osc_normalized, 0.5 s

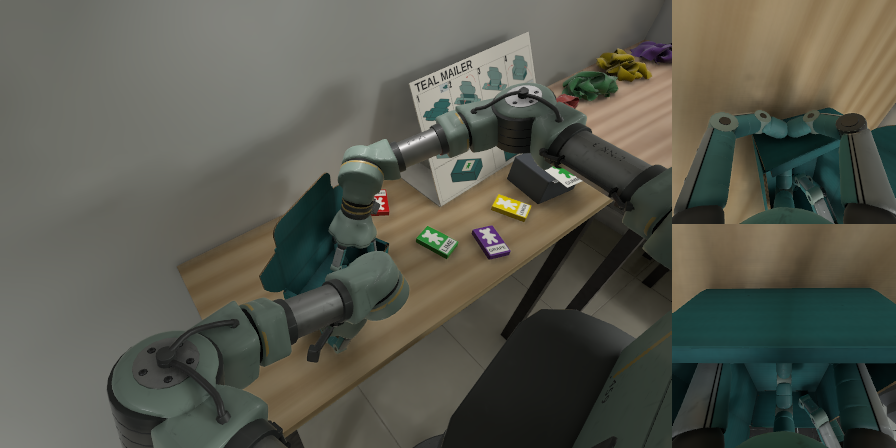R 541 -88 4, -5 25 -97, -95 28 12, 4, tips 0 -11 132, 6 6 133, -9 5 133. L 481 44 15, 43 11 -90, 64 67 38, 7, tips 0 11 128, 7 0 126, -14 -8 129. Base. Camera 201 252 675, 49 -46 -74, -71 -70 -4

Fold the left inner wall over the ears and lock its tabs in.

[-0.001, 0.001, -0.003, 0.000, 0.000, 0.000, 0.79, 0.000, 0.000, 0.000, 0.017, -0.008, 0.002, 0.000, 0.000, 0.000, -0.007, 0.014, -0.007, 0.000, 0.000, 0.000, 1.00, 0.000, 0.037, 0.032, 0.025, 0.003, 0.007, -0.043, -0.016, 0.044, 0.000, 0.000, 0.000]
